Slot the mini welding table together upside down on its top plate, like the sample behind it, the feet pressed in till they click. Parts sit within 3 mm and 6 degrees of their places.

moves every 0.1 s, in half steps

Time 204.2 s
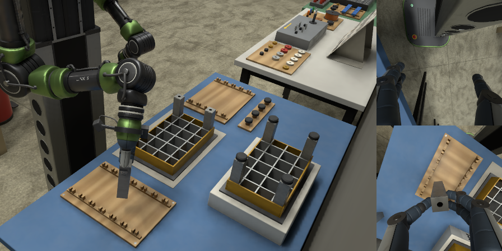C537 R471658418491600503496497600024t500480644i512521646m488521646e396622459 L453686561493599507432490572126t500575645i512426647m488426647e417581590

R513500614507450505500
R513500614507450505500
R513500614507450505500
R514500615507450505500
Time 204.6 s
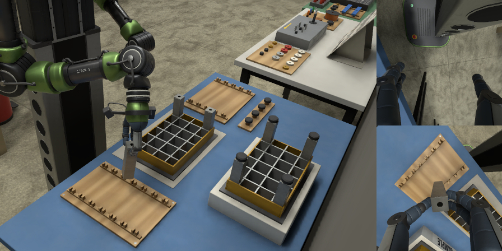C537 R473658436487599502468494594024t500480644i512521646m488521646e392622459 L453686561493599507432490572126t500575645i512426647m488426647e417581590

R514500615507450505500
R515498614507450505500
R514498612507450505500
R514498615507450505500
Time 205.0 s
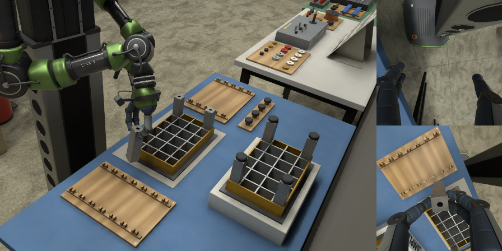C537 R476658455484599500443491582024t500480644i512521646m488521646e392622457 L453686561493599507432490572126t500575645i512426647m488426647e417581590

R514500615507450505500
R514502612507450505500
R512510597507456505500
R509518577505466503500
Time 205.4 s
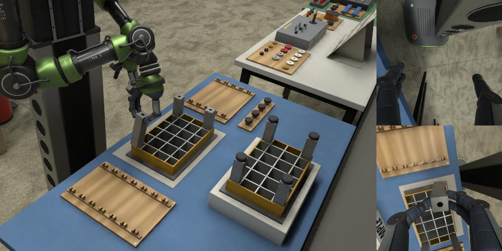C537 R478659473482598498423487563024t500480644i512521646m488521646e396622457 L453686561493599507432490572126t500575645i512426647m488426647e417581590

R507524549503478502500t500525489i500477491m500478491
R504524525
R501516508
hold
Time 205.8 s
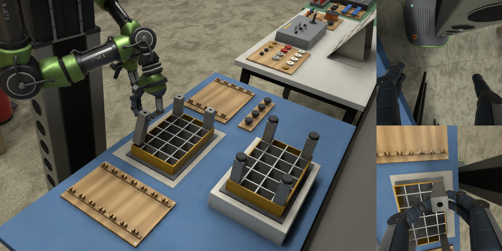C537 R478662479481598497418485555024t500480644i512521646m488521646e397622457 L453686561493599507432490572126t500575645i512426647m488426647e417581590

hold
hold
R501508498502502501500
R503514500503502502500
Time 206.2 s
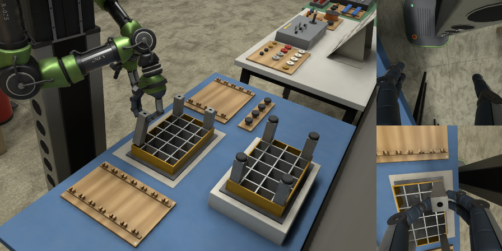C537 R478663479480598498418485555024t500480644i512521646m488521646e397622457 L453686561493599507432490572126t500575645i512426647m488426647e417581590

R509514501
R512508501
R503504500503500492500
R488504496504500481500
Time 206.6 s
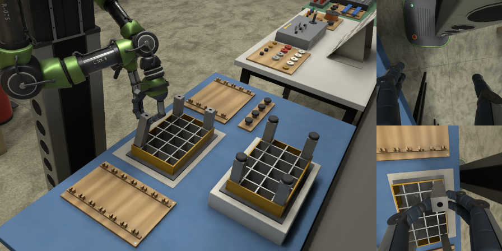C537 R480665479481598499418485555024t500480644i512521646m488521646e398622457 L453686561493599507432490572126t500575645i512426647m488426647e417581590

R475508494505500472500
R469510493506500470500
R476506493
R486502495504500488500
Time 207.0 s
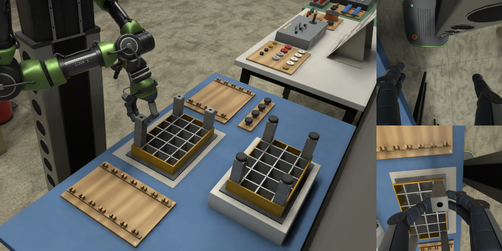C537 R475667478495600502417495555024t500480644i512521646m488521646e386621452 L453685561493599507432490572126t500575645i512426647m488426647e417581590

R497500498
hold
hold
hold
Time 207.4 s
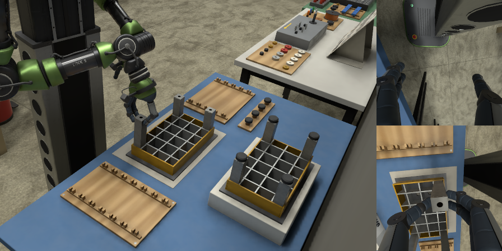C537 R476667478497600503417496555024t500480644i512521646m488521646e385621452 L453686561493599507432490572126t500575645i512426647m488426647e417581590

R496512499501500496500
R492526497500500493500
R492538497
R497540498
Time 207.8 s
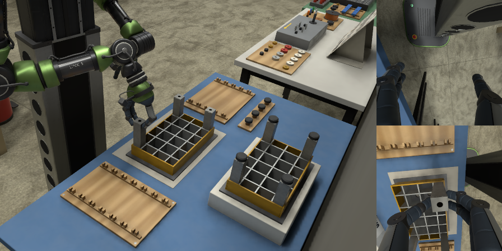C537 R475671478499600503416498555024t500480644i512521646m488521646e383620450 L453686561493599507432490572126t500575645i512426647m488426647e417581590

R500534500502500501500
R502526501500500503500
hold
R503506500499500502500
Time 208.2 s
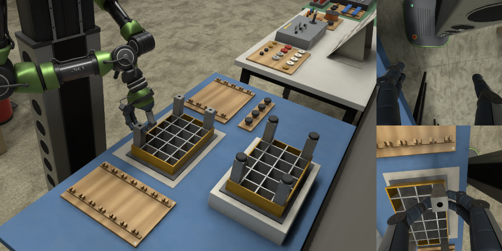C537 R475675478498600503417497555024t500480644i512521646m488521646e383621451 L453686561493599507432490572126t500575645i512426647m488426647e417581590

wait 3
Rt500513496i500488496m500488496
R500500500t500499500i500499500m500499500
R500498500t500499500i500501500m500501500
R500492500t500498500i500503500m500503500
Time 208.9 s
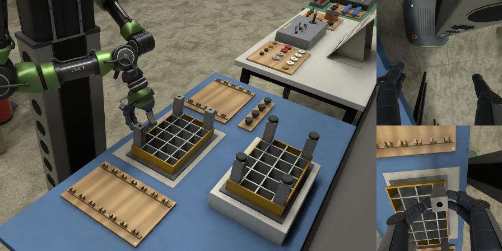C537 R475675478498600502417497555027t500478645i512522647m488522646e383621451 L453686561493599507432490572126t500575645i512426647m488426647e417581590

R500480500t500497500i500504500m500504500
R500466500t500492500i500508500m500508500
R501456498t500487500i500511500m500511500
R501452496
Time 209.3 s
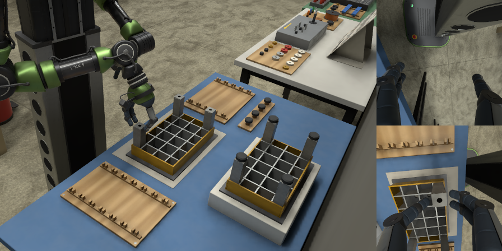C537 R475671478498600502417497555042t500471645i512529647m488529647e383621451 L453686561493599507432490572126t500575645i512426647m488426647e417581590

R504446476500504500500
R510444451499510502500t500498501
R518458415499518502500t500499501
R523476387499524502500
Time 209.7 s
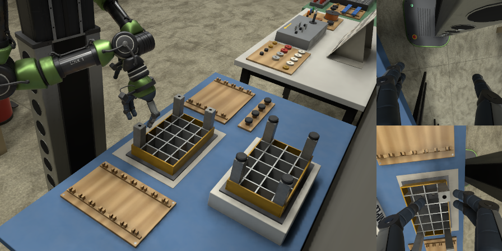C537 R476662472498600502419497558054t500464645i512535647m488535647e383621452 L453686561493599507432490572126t500575645i512426647m488426647e417581590

R527492368500526500500
R530498360498528499500
R529500359498528499500
R530500357496528499500
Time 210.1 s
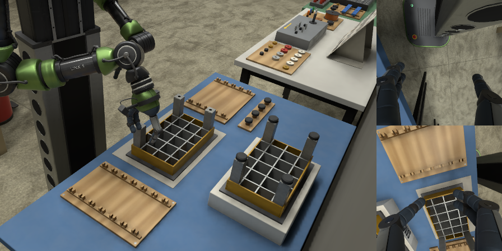C537 R481661451498600503429496570054t500464646i512535647m488535647e385621458 L453686561493599507432490572126t500575645i512426647m488426647e417581590

R530502357497528500500
R530502357497530500500
R531502358497530500500
R530500357496530499500
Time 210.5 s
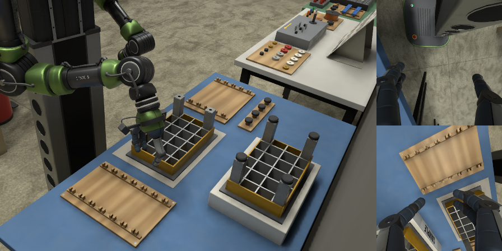C537 R485661428498600503441496580054t500464646i512535647m488535647e394622460 L453686561493599507432490572126t500575645i512426647m488426647e417581590

R530500357496528499500
R530500357496528499500
R530500357498528499500
R531500358498530499500
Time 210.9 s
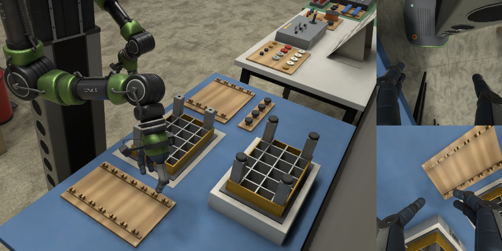C537 R490661406499600502454497589054t500464646i512535647m488535647e406622455 L453686561493599507432490572126t500575645i512426647m488426647e417581590

R531500358498530499500
R530502357496530499500
R529500359496528499500
R529500359497528500500
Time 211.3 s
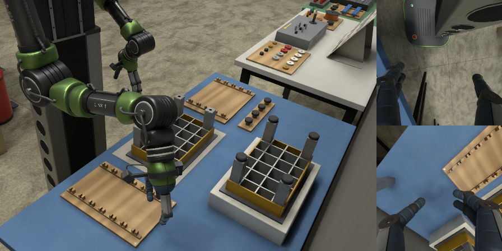C537 R495662383499600502469498595054t500464646i512535647m488535647e419619445 L453686561493599507432490572126t500575645i512426647m488426647e417581590

R530498360497528500500
R530498360497530500500
R530498360496528499500
R529498361497528498500
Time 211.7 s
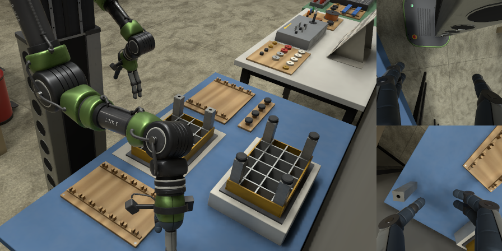C537 R500662360499600502485498599054t500464646i512535647m488535647e432613432 L453686561493599507432490572126t500575645i512426647m488426647e417581590

R528500363497528498500
R525506371498528499500
R519524403498520499500
R511542439497512500500
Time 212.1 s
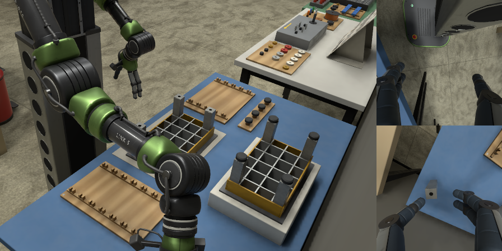C537 R505663339500600501500499600054t500464646i512535647m488535647e443600416 L453685561493599507432490572126t500575645i512426647m488426647e417581590

R506546475
R500536493
R500520500498502499500
hold
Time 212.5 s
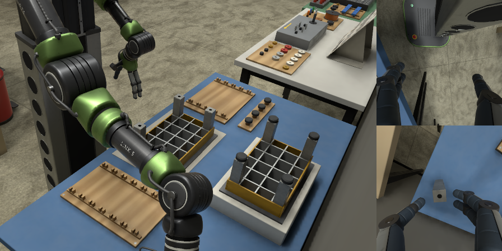C537 R505669335499600500502500600054t500464646i512535647m488535647e446597413 L453686561493599507432490572126t500575645i512426647m488426647e417581590

hold
hold
hold
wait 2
R498498503
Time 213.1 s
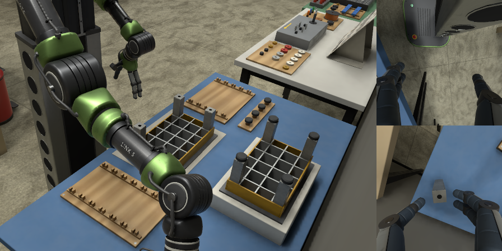C537 R505670335500600500502500600054t500464646i512535647m488535647e446596413 L453685561493599507432490572126t500575645i512426647m488426647e417581590

R497496505
hold
hold
hold
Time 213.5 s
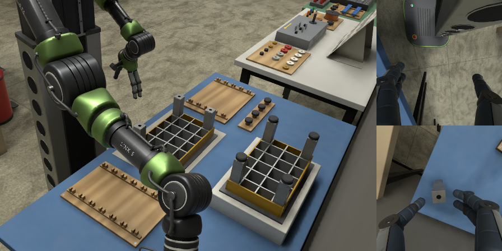C537 R505670336500600500502500600054t500464646i512535647m488535647e446597413 L453685561493599507432490572126t500575645i512426647m488426647e417581590

hold
R497512500t500505500i500495500m500495500
R496526499
R496536499t500505500i500495500m500495500
R497534500t500506500i500495500m500495500
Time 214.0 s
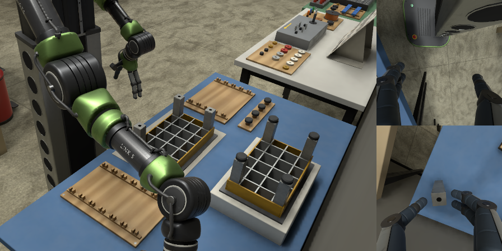C537 R505673336500600501502499600046t500468646i512531647m488531647e446596412 L453686561493599507432490572126t500575645i512426647m488426647e417581590

R499526502t500506500i500495500m500495500
R499516502t500506500i500495500m500495500
Rt500506500i500495500m500495500
Rt500506500i500495500m500495500
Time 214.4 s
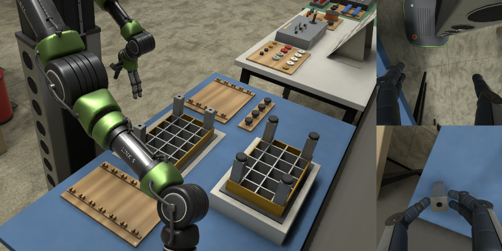C537 R505677336500600501502500600033t500475646i512525647m488525647e447595411 L453686561493599507432490572126t500575645i512426647m488426647e417581590

Rt500506500i500495500m500495500
Rt500506500i500495500m500495500
Rt500502500i500499500m500499500
Rt500512495i500491497m500492497
Rt500522490i500483494m500484494
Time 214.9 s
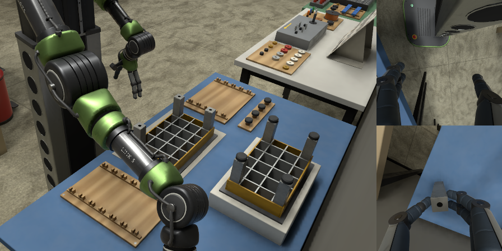C537 R505677336500600500502500600027t500478646i512522647m488522647e447595411 L453685561493599507432490572126t500575645i512426647m488426647e417581590

R499494502t500529485i500477491m500478491
R499466502
R500432507498498499500i500476491m500477491
R499404526498494499500t500526487
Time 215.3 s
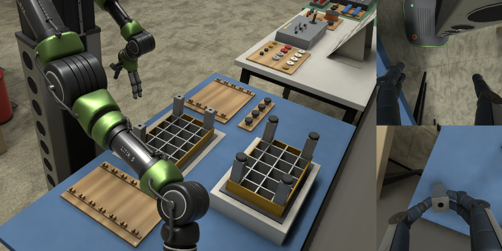C537 R505673336500600500502500600024t500481645i512522647m488522646e446596412 L453685561493599507432490572126t500575645i512426647m488426647e417581590

R496398554497488500500
R497416588497482500500
R497442615496474502500
R496470634498470503500
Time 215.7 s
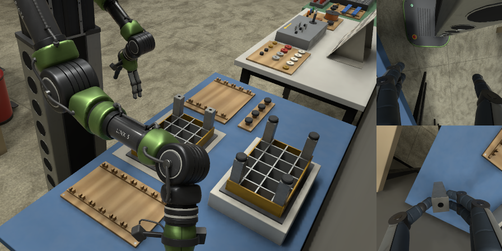C537 R505660347500600498494502600024t500481645i512522647m488522646e439606423 L453685561493599507432490572126t500575645i512426647m488426647e417581590

R495486643498468503500
R494494647498468503500
R496498649496466502500
R496498649496466502500
